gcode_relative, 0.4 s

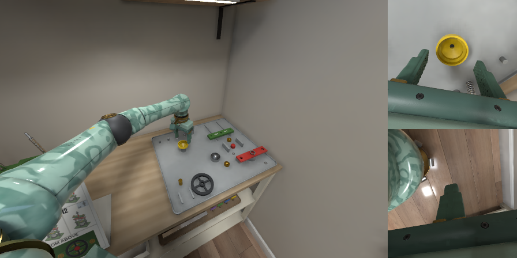R 151 -290 466, 19 -5 -98, 66 -73 17, 0. L 616 268 938, -1 0 -100, 27 96 0, 74. Base. Head 20 38. Camera 137 29 1416, 74 27 -61, 34 -94 0

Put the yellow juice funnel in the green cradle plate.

T2 G91 G1 X-0.6 Y-0.3 Z-30.2 A-0.5 B-0.1 C0.0 S74.2
